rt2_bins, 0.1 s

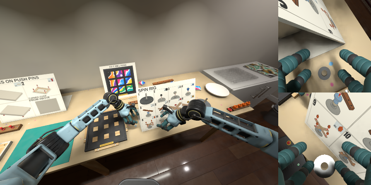R 421 -141 116, 22 44 -87, 89 -45 0, 53, tips 19 -35 131, 19 34 131, -19 24 134, -19 -25 135. L 474 31 72, -9 -58 -81, -99 15 0, 44, tips 19 30 131, 19 -30 131, -19 -30 131, -19 30 131. Base. Head 0 43. Camera 137 -1 628, 73 0 -68, 0 -100 0

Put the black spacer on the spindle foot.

0 128 128 128 128 128 128 135 128 128 128 128 128 128 128 128 128 128 128 128 128 128 119 128 128 128 154 128 128 128 128 128 128 128 128 128 128 128 128 128 128 128 128 128
